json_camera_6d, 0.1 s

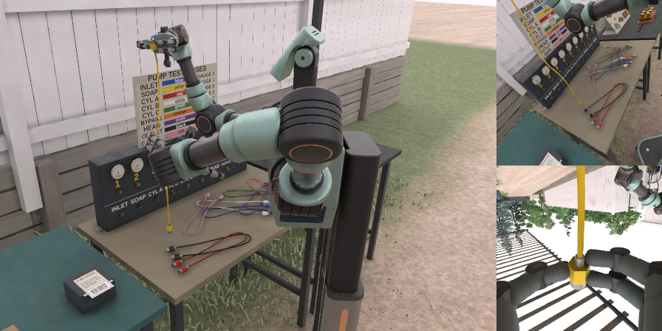R -285 -352 1248, -14 41 -90, 99 8 -12, 12, tips 0 -16 129, 12 13 130, -12 13 130. L -160 -19 1063, -3 -8 100, 90 44 6, 126, tips 0 102 126, 12 -103 129, -12 -103 129. Base. Camera 981, 3 -91 -42
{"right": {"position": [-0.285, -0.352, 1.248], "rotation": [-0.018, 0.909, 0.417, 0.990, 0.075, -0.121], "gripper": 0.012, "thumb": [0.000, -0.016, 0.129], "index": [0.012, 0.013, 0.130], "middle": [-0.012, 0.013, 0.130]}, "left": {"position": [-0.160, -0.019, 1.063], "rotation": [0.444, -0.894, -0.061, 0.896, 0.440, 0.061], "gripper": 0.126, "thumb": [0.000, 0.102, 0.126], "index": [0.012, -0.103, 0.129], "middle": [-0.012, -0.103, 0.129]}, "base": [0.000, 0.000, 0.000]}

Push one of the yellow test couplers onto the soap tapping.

{"right": {"position": [-0.283, -0.353, 1.248], "rotation": [-0.019, 0.909, 0.416, 0.990, 0.076, -0.120], "gripper": 0.000, "thumb": [0.000, -0.002, 0.120], "index": [0.012, 0.002, 0.124], "middle": [-0.012, 0.001, 0.124]}, "left": {"position": [-0.159, -0.020, 1.063], "rotation": [0.445, -0.893, -0.060, 0.895, 0.442, 0.061], "gripper": 0.126, "thumb": [0.000, 0.102, 0.125], "index": [0.012, -0.103, 0.128], "middle": [-0.012, -0.103, 0.128]}, "base": [0.000, 0.000, 0.000]}
